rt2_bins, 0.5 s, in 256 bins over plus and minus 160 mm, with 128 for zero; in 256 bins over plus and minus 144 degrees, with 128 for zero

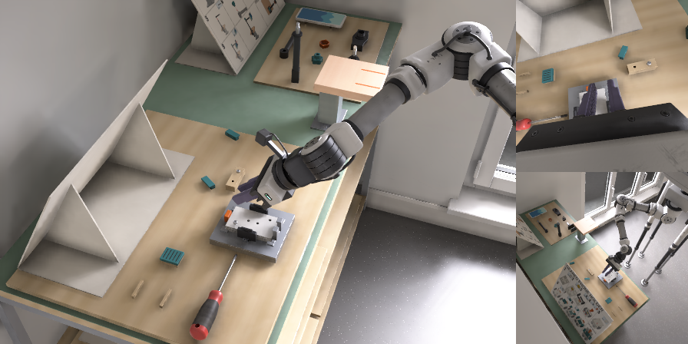R 834 9 935, 73 0 -69, -1 -100 -1, 21. Base. Camera 500 813 1841, 25 -67 -70, -94 -34 0

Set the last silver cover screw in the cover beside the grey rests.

0 140 54 122 128 128 128 207 128 128 128
